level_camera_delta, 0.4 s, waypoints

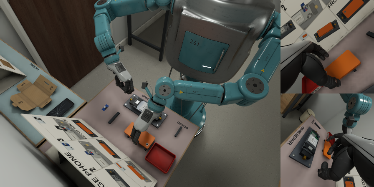R -57 646 472, -3 97 -26, 67 -17 -73, 14, tips 17 26 106, 17 67 108, 6 44 74. L 22 684 298, 0 100 -3, 59 2 80, 72, tips 15 -3 124, 21 -90 125, 4 -90 126. Base. Camera 739, 2 81 58, 100 -2 0

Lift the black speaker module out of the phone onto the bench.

R525517496512491499501t500500500i500500500m500500499 L539480530483511518501t500500500i500500500m500500500 B500500500
